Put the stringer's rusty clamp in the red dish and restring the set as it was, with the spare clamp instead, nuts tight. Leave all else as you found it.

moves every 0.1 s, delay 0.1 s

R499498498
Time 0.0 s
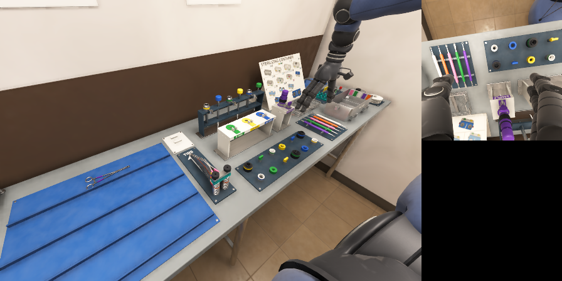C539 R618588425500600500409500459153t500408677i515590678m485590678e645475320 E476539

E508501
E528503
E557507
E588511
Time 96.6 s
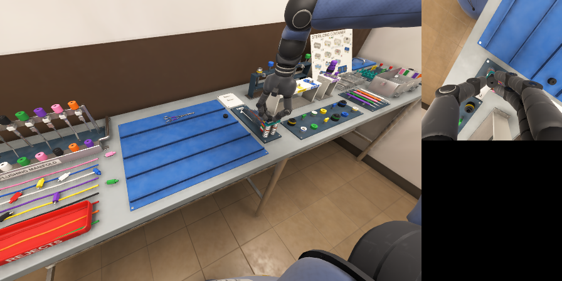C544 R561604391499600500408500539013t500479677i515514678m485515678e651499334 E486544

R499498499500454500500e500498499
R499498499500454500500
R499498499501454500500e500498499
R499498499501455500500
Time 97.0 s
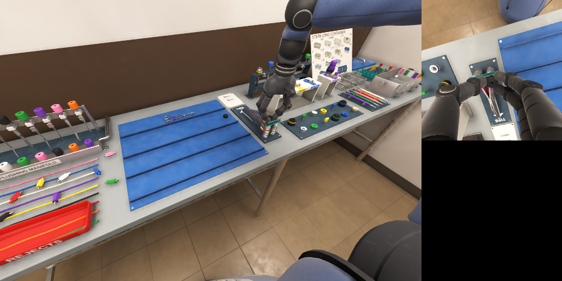C544 R561604391499600500405499469013t500479677i515514678m485515678e650498333 E486544

R498498498501455500500
R498498498500454500500e499498499
R499498498500454499500
R499498498501454499500e499497499
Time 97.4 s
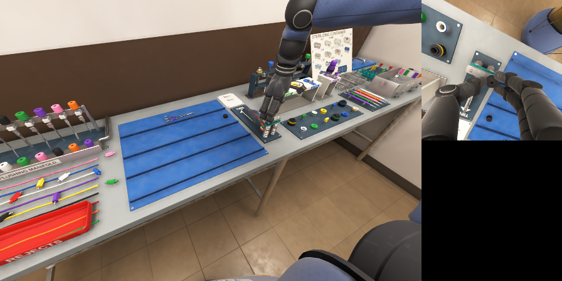C544 R561604391499600499440499420013t500479677i515514678m485515678e650497333 E486544

R499498498501454500500
R499498498500455500500e501498498
R499498498500455500500
R499498498500454500500e500498499
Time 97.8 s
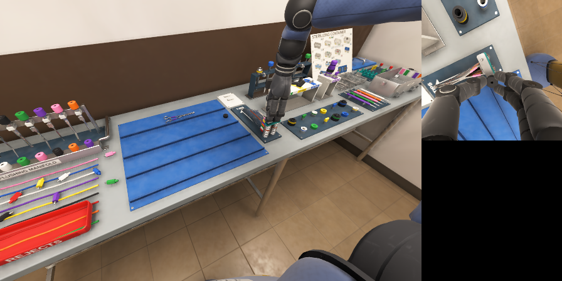C544 R561603392500600500515500401013t500479677i515514678m485515678e649494332 E486544

R499498498500454500500
R499498498501454500500e500497498
R499498498501454500500
R499498498500454500500e501498498
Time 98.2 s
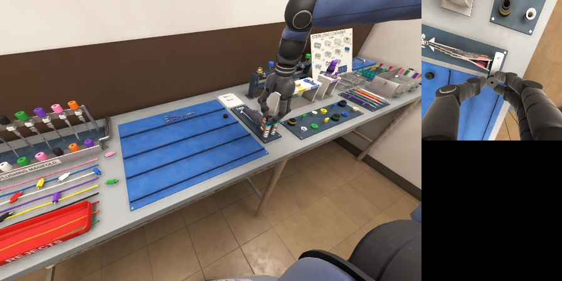C544 R561604392500600500576500435013t500479677i515514678m485515678e648492332 E486544

R500498498500455500500
R500498498500455500500e500497498
R500498498500454500500
R500498498501454500500e498497499
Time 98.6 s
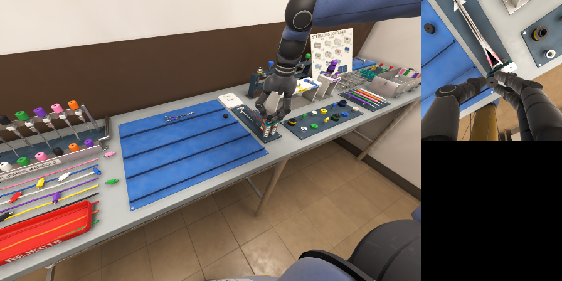C544 R561604391500600500600500491013t500479677i515514678m485515678e648491331 E486544

R500498498501454500500
R500498498500454500500
R500498499500455500500e498496499
R500498499500455500500
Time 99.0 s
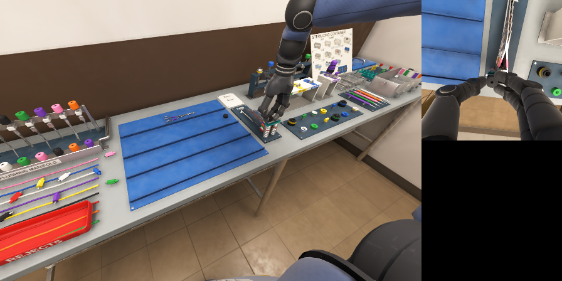C544 R561604391499600500581501558013t500479677i515514678m485515678e647489331 E486544

R500498498500465500500
R500498499500484500500
R500498499501496500500
hold
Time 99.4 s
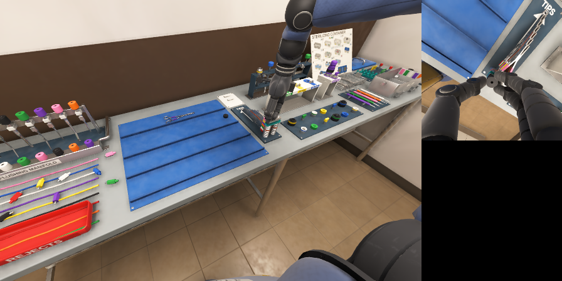C544 R561604391499600499552501586013t500479677i515514678m485515678e646487330 E486544

hold
R500498499500502499500t500505498i500497499m500497499
R500498499500503499500t500499500i500499500m500499500
R500496499500506500500t500499500i500502500m500502500
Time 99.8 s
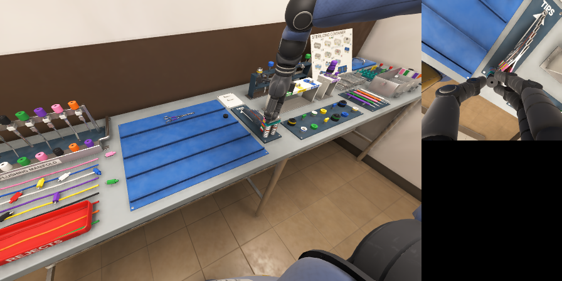C544 R561604392500600500553500585015t500478677i515514678m485515678e646487330 E486544

R500494498500511500500t500498500i500503500m500503500
R499492498500525500500t500497500i500504500m500504500e501500499
R499492499500540500500t500496500i500508500m500507500e500501500
R499494499500546500500t500498500e502505501
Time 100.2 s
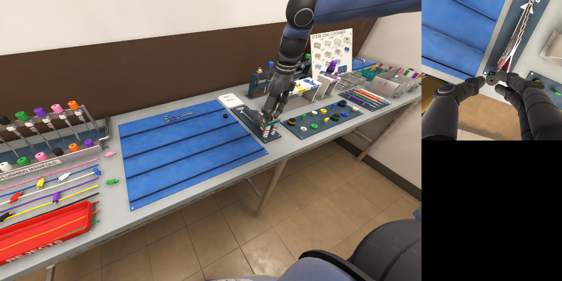C544 R561601391500600500581500559023t500474677i515519678m485519678e646487330 E486544

R499497499500547500500t500501500i500505500e503507502
R499498499500547500500t500502499
R499499499499547500500e504508502
R499499499499547500500
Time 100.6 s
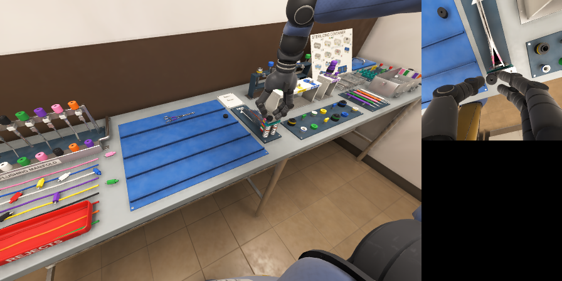C544 R561601391500600500600500500026t500475677i515524678m485523678e647489330 E486544

R499498498500546500500e503507501
R499498498500546500500
R499498499500547500500e502506502
R499499499500547500500
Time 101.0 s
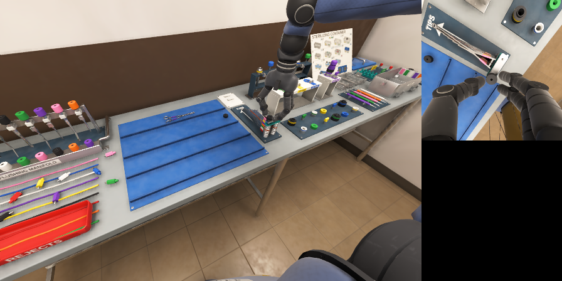C544 R561600391499600500568500427026t500475676i515524678m485523678e648491331 E486544

R499499499500547500500e502506502
R499499499500547500500
R499498498500547500500
R500498498499547500500e501506502
